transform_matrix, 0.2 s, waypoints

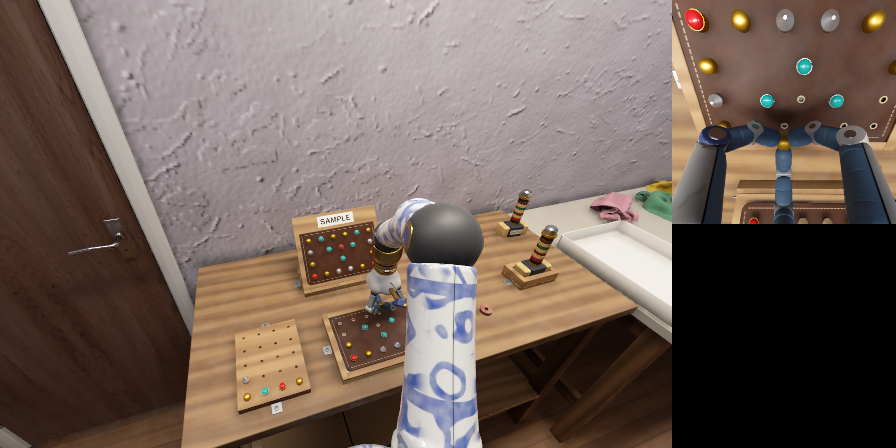R 519 -175 48, -1 0 -100, 51 86 -1, 11, tips 0 -13 131, 11 7 131, -12 6 131. Base. Camera 24 123 729, 78 -26 -57, -32 -95 0
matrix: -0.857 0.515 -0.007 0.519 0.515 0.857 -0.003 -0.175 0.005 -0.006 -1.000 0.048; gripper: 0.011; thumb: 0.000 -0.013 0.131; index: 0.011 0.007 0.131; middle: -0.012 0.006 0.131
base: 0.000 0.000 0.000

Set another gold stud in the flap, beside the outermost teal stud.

matrix: -0.857 0.515 -0.006 0.519 0.515 0.857 -0.004 -0.175 0.003 -0.007 -1.000 0.040; gripper: 0.000; thumb: 0.000 -0.005 0.126; index: -0.001 0.000 0.123; middle: -0.001 0.001 0.123
